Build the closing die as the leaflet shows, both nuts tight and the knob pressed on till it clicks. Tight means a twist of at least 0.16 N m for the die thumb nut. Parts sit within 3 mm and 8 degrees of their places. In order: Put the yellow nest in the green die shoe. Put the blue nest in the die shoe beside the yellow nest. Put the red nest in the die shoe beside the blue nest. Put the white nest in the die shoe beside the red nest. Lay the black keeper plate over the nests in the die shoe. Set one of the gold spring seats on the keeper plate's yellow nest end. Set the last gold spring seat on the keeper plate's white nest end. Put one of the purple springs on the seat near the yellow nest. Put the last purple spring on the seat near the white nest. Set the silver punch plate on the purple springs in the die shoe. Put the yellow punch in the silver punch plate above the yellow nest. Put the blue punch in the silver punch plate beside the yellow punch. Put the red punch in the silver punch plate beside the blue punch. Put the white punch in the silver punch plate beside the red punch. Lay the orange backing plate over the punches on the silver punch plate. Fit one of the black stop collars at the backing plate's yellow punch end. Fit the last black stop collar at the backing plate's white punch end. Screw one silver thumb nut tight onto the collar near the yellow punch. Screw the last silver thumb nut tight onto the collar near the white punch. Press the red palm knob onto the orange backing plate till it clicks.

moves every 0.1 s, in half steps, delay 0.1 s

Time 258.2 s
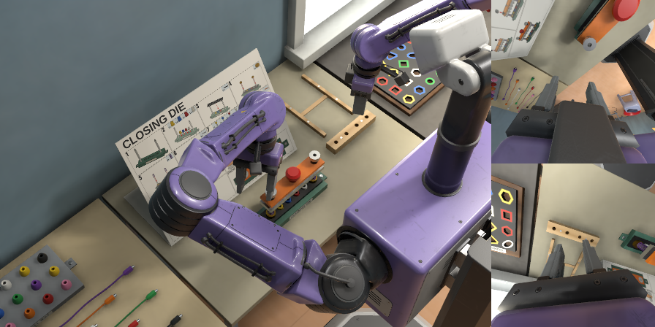C555 R561845538499600500472500404036e629742531 L495827461493597475596500472056e467744404

hold
hold
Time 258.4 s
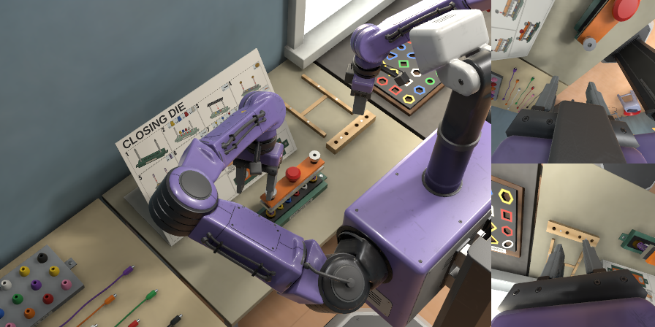C555 R561845538499600500472500404036e629742531 L495827461493597475596500472056e467744404

done
